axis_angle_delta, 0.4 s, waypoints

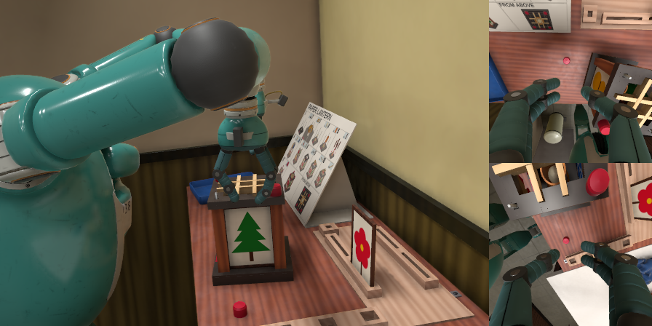R 371 -146 220, -1 0 -100, 90 -43 -1, 31, tips 0 -25 146, 12 23 146, -12 23 146. L 472 133 225, 1 0 -100, -14 -99 0, 30, tips 0 24 146, 12 -23 147, -12 -23 146. Base. Camera 193 -922 506, 22 94 -27, 97 -25 -9

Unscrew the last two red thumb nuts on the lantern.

right position: 3.4 3.1 3.1; rotation: -0.01 -0.02 -1.00 21.6; thumb: 0.0 0.0 0.0; index: 0.0 0.0 0.0; middle: 0.0 0.0 0.0
left position: -4.7 -2.8 3.1; rotation: 0.01 0.01 -1.00 45.7; gripper: 3.1; thumb: 0.0 0.0 0.0; index: 0.0 0.0 0.0; middle: 0.0 -0.1 0.1
base: 0.0 0.0 0.0
